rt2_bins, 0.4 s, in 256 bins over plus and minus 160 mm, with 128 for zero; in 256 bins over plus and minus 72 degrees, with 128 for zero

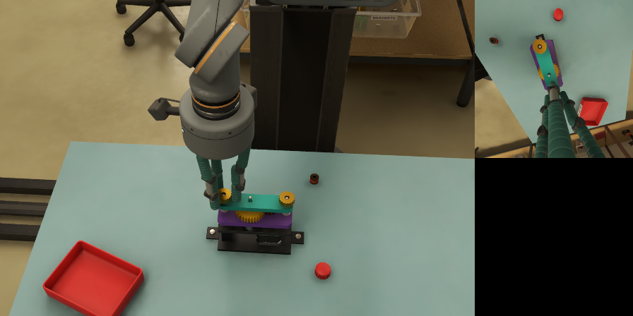R 600 -128 119, -1 0 -100, 89 45 0, 26. Base. Camera 1155 -46 857, -65 -7 -76, -8 100 -2

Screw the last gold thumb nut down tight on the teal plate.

0 128 128 128 128 128 51 228 128 128 128
